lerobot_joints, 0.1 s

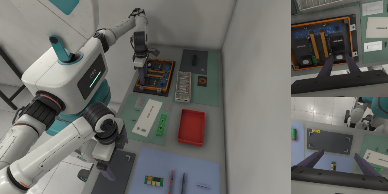R joints 133 63 -111 124 -65 94 -123, 343 -261 906, 1 1 -100, -3 100 1, 128. L joints 98 68 -85 142 -78 95 76, 283 238 830, 0 0 -100, 3 -100 0, 49. Torso joints 210. Base. Camera 545 -468 1519, -23 62 -75, 96 28 -6
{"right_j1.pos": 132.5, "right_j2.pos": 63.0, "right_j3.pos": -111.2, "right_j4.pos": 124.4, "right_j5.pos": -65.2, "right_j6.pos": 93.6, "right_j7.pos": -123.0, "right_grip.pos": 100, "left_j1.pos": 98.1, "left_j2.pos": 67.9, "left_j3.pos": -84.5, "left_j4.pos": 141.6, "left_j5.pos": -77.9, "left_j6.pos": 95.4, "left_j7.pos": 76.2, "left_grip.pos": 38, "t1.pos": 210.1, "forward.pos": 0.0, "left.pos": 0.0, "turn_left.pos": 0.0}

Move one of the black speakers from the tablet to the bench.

{"right_j1.pos": 132.5, "right_j2.pos": 63.0, "right_j3.pos": -111.2, "right_j4.pos": 124.4, "right_j5.pos": -65.2, "right_j6.pos": 93.6, "right_j7.pos": -123.0, "right_grip.pos": 100, "left_j1.pos": 99.1, "left_j2.pos": 67.6, "left_j3.pos": -83.4, "left_j4.pos": 141.1, "left_j5.pos": -76.0, "left_j6.pos": 96.4, "left_j7.pos": 76.3, "left_grip.pos": 30, "t1.pos": 210.2, "forward.pos": 0.0, "left.pos": 0.0, "turn_left.pos": 0.0}
